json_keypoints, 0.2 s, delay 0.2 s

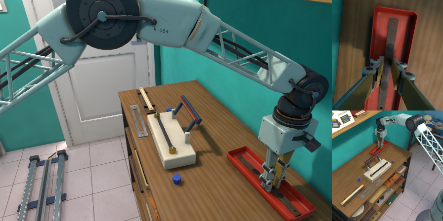R 1006 -187 28, 0 0 -100, -100 -8 0, 20. Camera 540 -580 613, 25 82 -52, 95 -31 -2
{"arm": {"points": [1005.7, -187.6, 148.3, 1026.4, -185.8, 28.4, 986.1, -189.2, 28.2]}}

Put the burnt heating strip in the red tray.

{"arm": {"points": [1005.7, -187.6, 148.3, 1033.9, -185.1, 28.4, 978.6, -189.7, 28.1]}}
